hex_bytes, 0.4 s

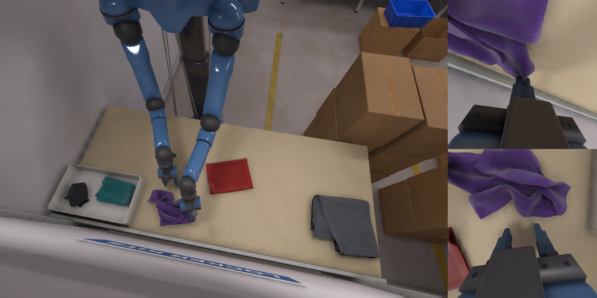R -280 1123 306, -1 93 -37, -100 0 2, 49. L -151 1118 134, 4 86 -50, 98 6 18, 4. Base. Camera 1186, 0 91 42, 100 0 0

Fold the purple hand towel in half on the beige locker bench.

8F56D280B83D7FA75E7AB7BE8C37E27CA80F76CF7E800800800
